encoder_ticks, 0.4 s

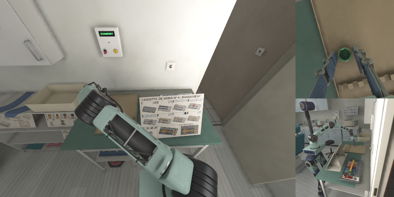R joints -60 64 -32 61 24 50 33, 563 452 41, 25 0 -97, 0 -100 0, 41. Torso joints 421. Base. Camera 3 132 682, 72 -3 -69, -4 -100 0
1367,2780,1679,2741,2321,2622,2425,41,421,0,0,2048

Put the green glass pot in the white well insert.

1365,2778,1679,2743,2321,2622,2425,25,421,0,0,2048
